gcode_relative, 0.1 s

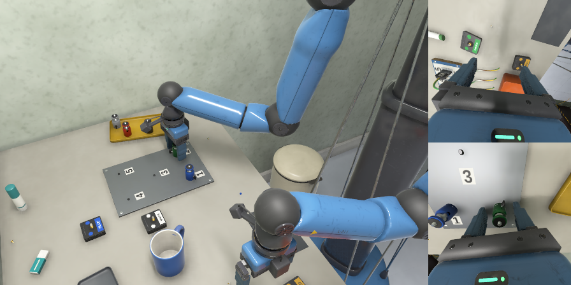R 253 -545 28, 0 0 -100, -22 -98 0, 58. L 457 -59 133, 0 0 -100, -95 32 0, 94. Base. Camera 779 92 834, -54 -49 -69, -67 75 0

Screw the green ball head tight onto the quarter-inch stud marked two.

T1 G91 G1 X0.0 Y0.0 Z0.0 A0.0 B0.0 C12.1 S57.6
